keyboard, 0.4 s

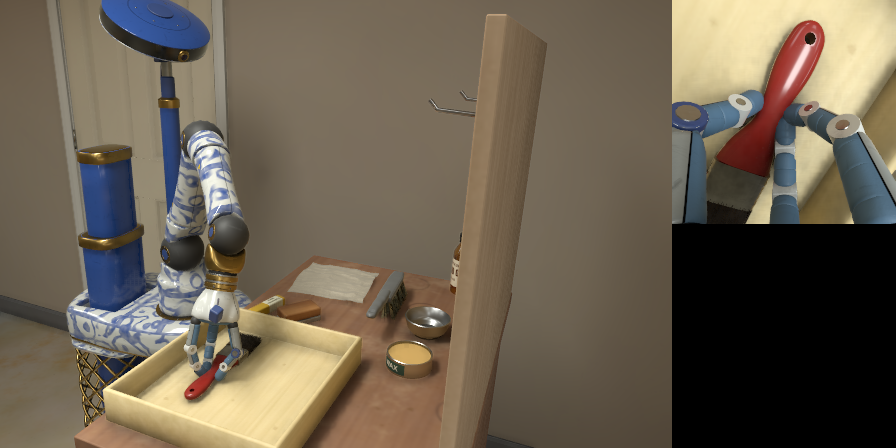R -221 560 837, -12 92 -37, -94 1 34, 11, tips 0 -27 146, 4 5 146, -5 4 145. Camera 584, 1 31 95, 100 -3 0

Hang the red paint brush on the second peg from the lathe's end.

> d2 r47 w1 k2 q1 z22
